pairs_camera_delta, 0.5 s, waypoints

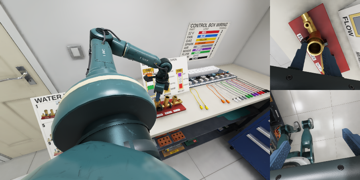R 355 290 -101, 0 78 62, 33 59 -74, 110. L 143 47 592, 0 79 61, 38 -57 73, 32. Base. Head 71 38. Camera 533, 0 -79 -62

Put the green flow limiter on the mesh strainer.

R: position x=+0 y=+0 z=+0 | L: position x=-1 y=-11 z=-6 rotation rx=+0.0 ry=-0.8 rz=-0.6 grip=-1 | base forward=+0 left=+0 turn_left=+0.0
